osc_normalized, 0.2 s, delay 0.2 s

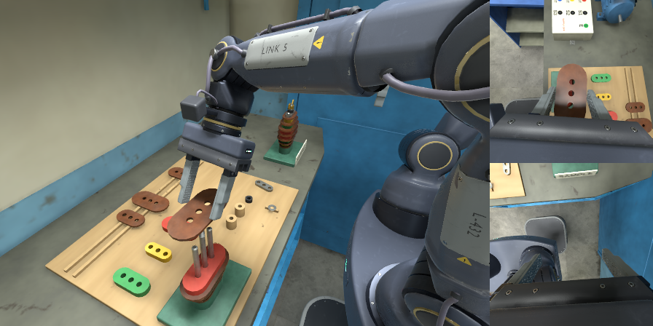R 199 -320 289, 0 0 -100, 0 -100 0, 110. L 441 250 244, 7 49 -87, 99 -12 0, 57. Base. Camera 250 502 534, 34 -76 -56, -91 -42 2

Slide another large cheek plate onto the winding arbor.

[0.000, 0.000, 0.000, 0.000, 0.000, 0.000, -1.00, -0.001, 0.005, -0.007, 0.009, 0.007, 0.011, 0.15, 0.000, 0.000, 0.000]
